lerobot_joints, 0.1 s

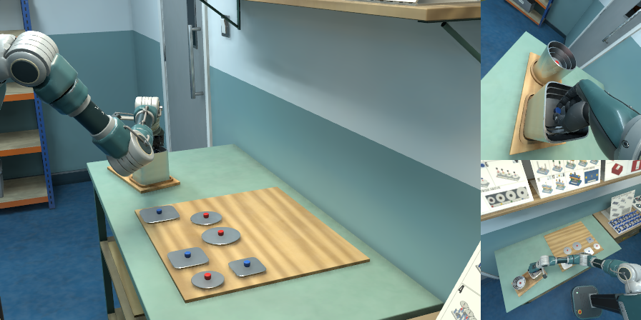R joints 22 31 -9 83 35 -65 -7, 608 -305 910, 0 -3 -100, 99 17 -1, 3, tips 15 33 124, 16 58 126, 7 45 63, -10 43 56, -22 42 51. Torso joints 826. Base. Camera -1221 -682 1510, 95 4 -32, 3 -100 -2
{"j1.pos": 22.2, "j2.pos": 31.1, "j3.pos": -8.9, "j4.pos": 82.7, "j5.pos": 34.9, "j6.pos": -64.6, "j7.pos": -6.7, "grip.pos": 3, "thumb_x.pos": 15.2, "thumb_y.pos": 33.3, "thumb_z.pos": 123.8, "index_x.pos": 15.7, "index_y.pos": 58.3, "index_z.pos": 125.8, "middle_x.pos": 6.7, "middle_y.pos": 44.9, "middle_z.pos": 62.8, "ring_x.pos": -10.1, "ring_y.pos": 43.4, "ring_z.pos": 55.6, "little_x.pos": -21.6, "little_y.pos": 41.9, "little_z.pos": 50.6, "t1.pos": 826.1, "forward.pos": 0.0, "left.pos": 0.0, "turn_left.pos": 0.0}

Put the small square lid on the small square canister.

{"j1.pos": 22.2, "j2.pos": 30.9, "j3.pos": -9.0, "j4.pos": 82.2, "j5.pos": 34.8, "j6.pos": -64.2, "j7.pos": -6.9, "grip.pos": 1, "thumb_x.pos": 17.0, "thumb_y.pos": 46.5, "thumb_z.pos": 119.4, "index_x.pos": 17.6, "index_y.pos": 46.3, "index_z.pos": 121.3, "middle_x.pos": 6.6, "middle_y.pos": 44.3, "middle_z.pos": 62.9, "ring_x.pos": -10.4, "ring_y.pos": 42.8, "ring_z.pos": 55.7, "little_x.pos": -21.2, "little_y.pos": 41.9, "little_z.pos": 50.6, "t1.pos": 826.1, "forward.pos": 0.1, "left.pos": 0.0, "turn_left.pos": 0.0}
